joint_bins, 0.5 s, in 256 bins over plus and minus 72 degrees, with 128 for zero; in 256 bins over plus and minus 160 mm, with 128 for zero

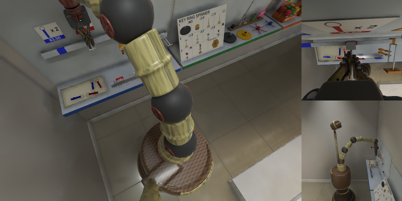R joints -4 22 12 71 -1 70 16, 712 42 306, 8 -2 -100, -20 -98 0, 3. Torso joints 154. Base. Camera 29 154 825, 35 -28 -89, -61 -79 0

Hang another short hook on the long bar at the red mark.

128 128 129 129 128 127 128 0 128 128 128 128
